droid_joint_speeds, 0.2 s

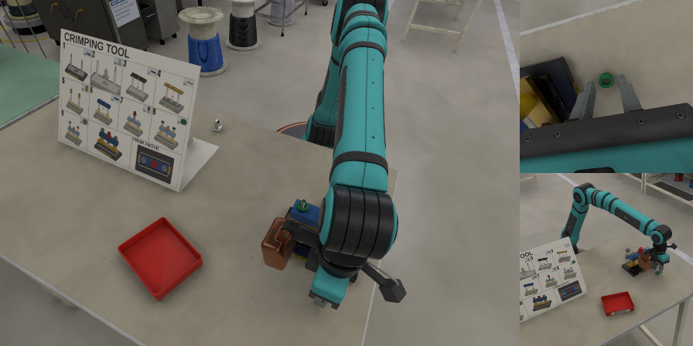R joints -17 22 79 0 79 104, 840 235 27, 0 1 -100, 100 4 0, 35. Base. Camera 1091 219 564, -61 -31 -73, -48 88 3

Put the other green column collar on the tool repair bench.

[0.04, -0.13, -0.21, 0.00, 0.34, -0.03, 0.69, 0.000, 0.000, 0.00]
